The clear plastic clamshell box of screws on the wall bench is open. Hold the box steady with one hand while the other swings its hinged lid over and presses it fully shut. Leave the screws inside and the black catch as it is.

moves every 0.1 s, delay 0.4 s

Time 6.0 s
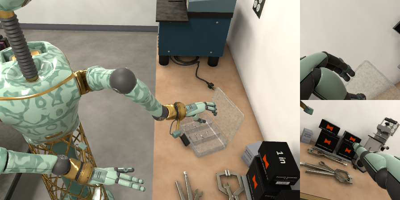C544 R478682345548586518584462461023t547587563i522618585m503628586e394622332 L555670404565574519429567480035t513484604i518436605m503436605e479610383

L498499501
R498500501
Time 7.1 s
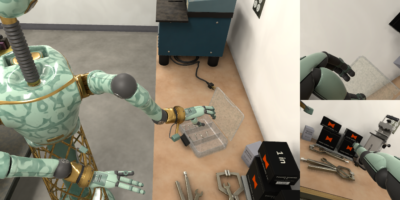C544 R478690345548586518584462461023t547587563i522618585m503628586e394632332 L554679404565574519429567480035t513484604i518436605m503436605e480619383

Le499510500
hold
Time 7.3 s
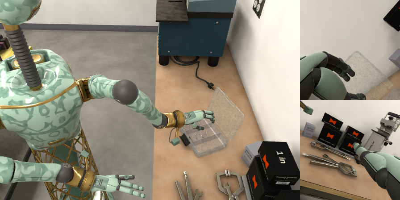C544 R478695345548586518584462461023t547587563i522618585m503628586e394636332 L555683404565574519429567480035t513484604i518436605m503436605e480623383

hold
hold
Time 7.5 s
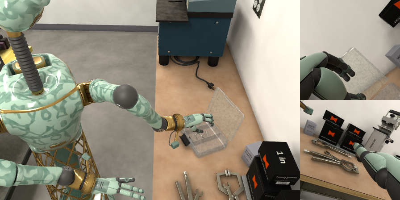C544 R478699345548586518584462461023t547587563i522618585m503628586e394640332 L555687404565574519429567480035t513484604i518436605m503436605e480627383

hold
L499513499
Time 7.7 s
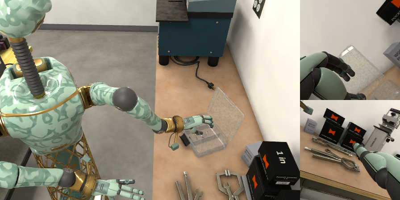C544 R478699345548586518584462461023t547587563i522618585m503628586e394640332 L555688404565574519429567480035t513484604i518436605m503436605e479627383

L500526497
L501531497
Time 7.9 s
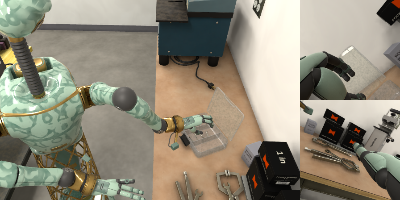C544 R478699345548586518584462461023t547587563i522618585m503628586e394640332 L555688404565574519429567480035t513484604i518436605m503436605e479627383

L499530497
L493520497
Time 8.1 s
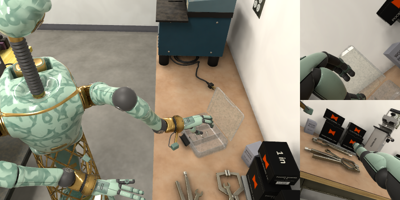C544 R478699345548586518584462461023t547587563i522618585m503628586e394640332 L555690404565574518429567480035t513484604i518436605m503436605e480629383

L486509497
L478503495
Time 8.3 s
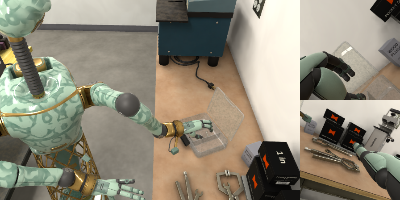C544 R478699345548586518584462461023t547587563i522618585m503628586e394640332 L555697403565574519429567480035t513484604i518436605m503436605e483635381

L471501493500501501500
L469501492500502500500t499504501
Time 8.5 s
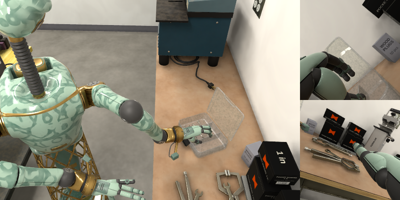C544 R478699345547586518584462461023t547587563i522618585m503628586e394640332 L555702402565574519429567480035t513484604i518436605m503436605e484639380

L470501492500503500500t499505501
L470501493500503500500
